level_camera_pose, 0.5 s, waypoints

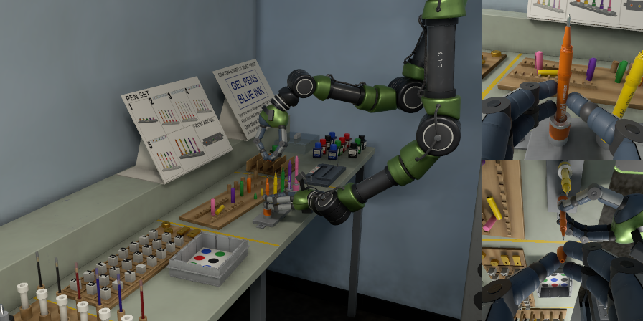R 82 488 1600, -13 94 -32, 95 2 -32, 2, tips 0 -11 146, 12 9 147, -12 7 146. L 84 621 1579, -88 17 44, 45 0 90, 7, tips 0 12 146, 12 -13 147, -12 -12 147. Base. Camera 1545, 0 30 95, 100 0 0
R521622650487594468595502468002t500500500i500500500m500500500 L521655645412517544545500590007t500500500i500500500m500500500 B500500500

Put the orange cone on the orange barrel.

R520631644500600499600500509000t500502499i500497500 L521655645412517544545500589000t500497499i500502499m500501500
